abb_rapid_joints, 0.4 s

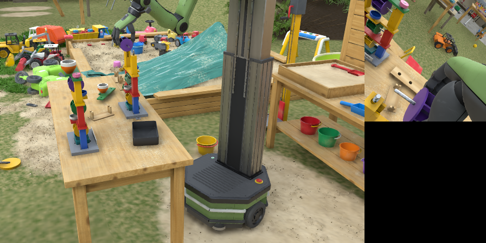R joints 14 13 114 -96 18, 512 -251 349, -7 -3 -100, 95 -32 -5, 38, tips 16 17 124, 21 71 125, 4 69 125, -13 78 122. Torso joints 895. Base. Camera 1552 1247 776, -62 -66 -42, -73 68 1
MoveAbsJ [13.8,13.0,113.5,-95.9,18.1], vmax, fine, tool0;
g_MoveTo 37.7;
Set_thumb [16.2,17.2,124.0];
Set_index [20.6,71.0,125.1];
Set_middle [4.1,68.7,124.8];
Set_ring [-12.9,78.4,121.8];
Set_torso [894.7];
Set_base [0.0,0.0,0.0];

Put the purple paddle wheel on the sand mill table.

MoveAbsJ [14.4,16.5,97.9,-77.0,16.9], vmax, fine, tool0;
g_MoveTo 23.3;
Set_thumb [16.3,34.1,120.9];
Set_index [20.7,61.9,123.6];
Set_middle [4.1,65.4,124.2];
Set_ring [-12.8,74.5,121.2];
Set_base [0.1,0.0,0.0];
